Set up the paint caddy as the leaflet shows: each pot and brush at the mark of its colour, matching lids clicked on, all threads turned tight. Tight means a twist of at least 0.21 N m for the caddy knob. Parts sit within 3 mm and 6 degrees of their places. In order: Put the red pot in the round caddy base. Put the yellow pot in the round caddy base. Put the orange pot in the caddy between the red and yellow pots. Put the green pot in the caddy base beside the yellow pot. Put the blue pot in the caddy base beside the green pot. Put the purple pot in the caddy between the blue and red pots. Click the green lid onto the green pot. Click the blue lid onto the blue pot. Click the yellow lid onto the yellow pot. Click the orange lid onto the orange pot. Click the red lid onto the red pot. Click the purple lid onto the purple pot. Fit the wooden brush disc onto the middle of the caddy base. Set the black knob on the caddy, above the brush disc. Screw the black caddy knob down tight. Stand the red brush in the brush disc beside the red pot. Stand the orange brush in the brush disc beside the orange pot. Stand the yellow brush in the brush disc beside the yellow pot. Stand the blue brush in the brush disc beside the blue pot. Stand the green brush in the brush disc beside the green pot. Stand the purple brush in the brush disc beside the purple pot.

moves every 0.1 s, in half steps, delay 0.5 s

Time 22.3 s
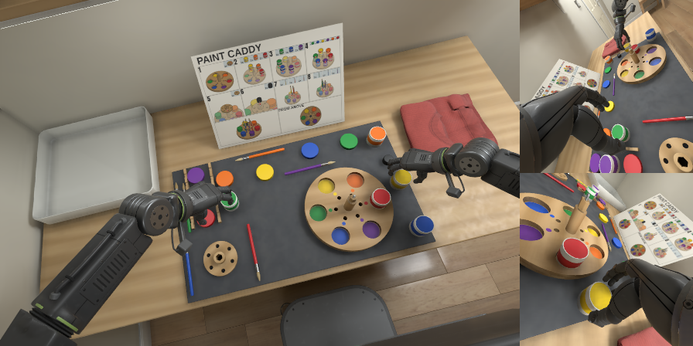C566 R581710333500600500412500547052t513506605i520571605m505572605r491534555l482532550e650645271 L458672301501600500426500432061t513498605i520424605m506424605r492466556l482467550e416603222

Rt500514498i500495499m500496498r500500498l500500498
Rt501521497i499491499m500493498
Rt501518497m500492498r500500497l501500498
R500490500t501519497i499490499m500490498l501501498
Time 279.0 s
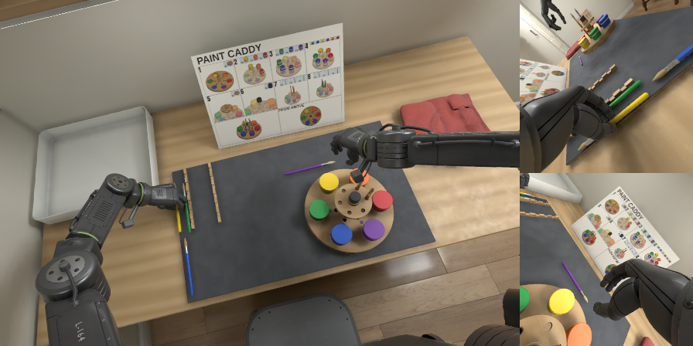C566 R536680337500600500446500584030t512518604i520561605m505561605r492533555l482532550e610602290 L417719319501600500402501478005t513470605i520453605m506453605r492466550l482466545e408635258

R490484492497496505500 L505472497502502500500
R488478489494492507500 L511456494504506499500
R484472488494490509500 L528448492509508498500
R481468485490488510500 L550442487515512495500
R477464485487486513500e498486500 L571440483522518493500
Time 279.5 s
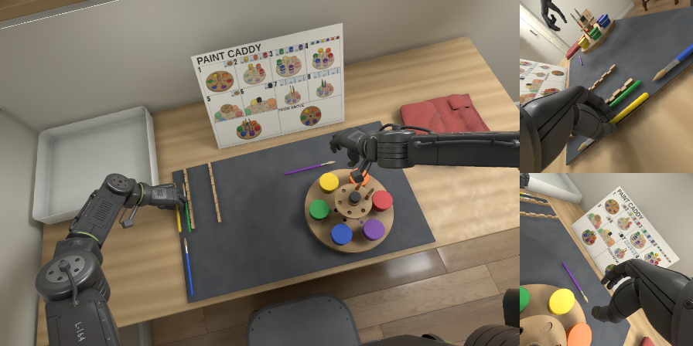C566 R536680337500600500446500584038t512514604i520565605m505565605r492533555l482532550e610602290 L417719319501600500402501478005t513470605i520453605m506453605r492465550l482466545e408634258

R473458482484482517500e500486498 L590440481529522490500
R471454481481478520500e500484498 L599442477531526488500
R467448480481476522500 L603446478533528489500
R465448480478474524500 L601450477533530489500
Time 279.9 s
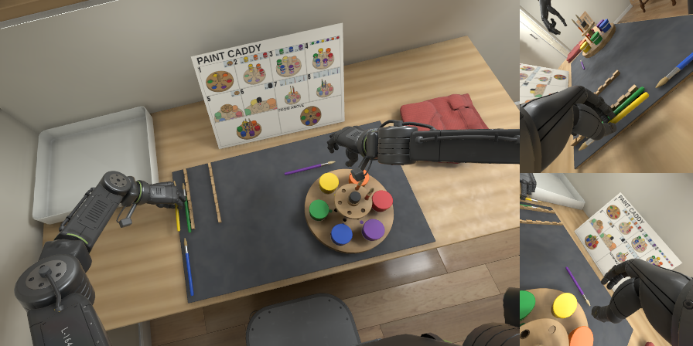C566 R534677336497600497443500582038t512514604i520565605m505565605r492533555l482532550e610600290 L419713319501600502402501481005t513470605i520453605m506453605r492465550l482466545e402630255

R464448478478474526500 L599454479536530487500
R464448478478474526500 L595456480536530487500
R462448477478474526500 L595458480536528487500e499506494
R464452478478476524500 L593460480536528487500e502506498
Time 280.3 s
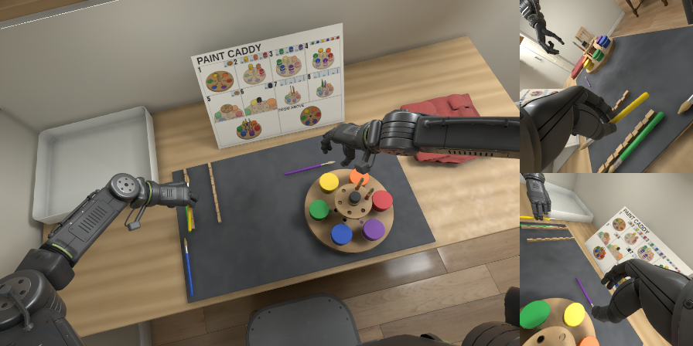C566 R529671333489599488435502576038t512514604i520565605m505565605r492533555l482532550e611597289 L432703317506598517400507493005t513470605i520453605m506453605r492465550l482466545e395624248

R466458476481478522500 L593460480535528489500
R468466477484482519500 L595460480535530489500
R468474477486484515500 L597458480535530489500
R472482477489488512500 L599456479536530487500
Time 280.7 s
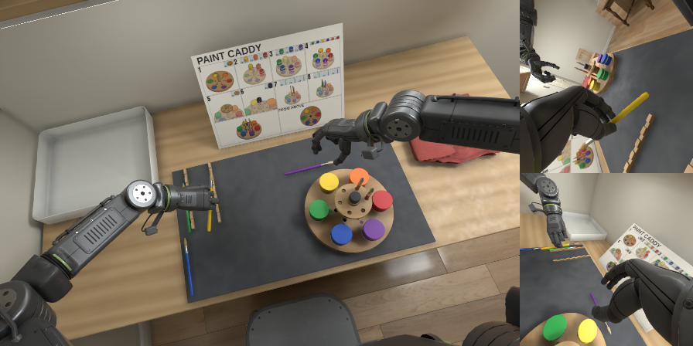C566 R523662329478594473424501565038t512514604i520565605m505565605r492533555l482532550e610597289 L450695314516592535402513513005t513470605i520453605m506453605r492465550l482466545e393624244

R476490478492490510500 L603454480536528487500e520518521
R480498479 L603454480533528489500e523514528
R485502482497496505500 L600456481531524490500e527510535
R489506485 L590460483525520491500
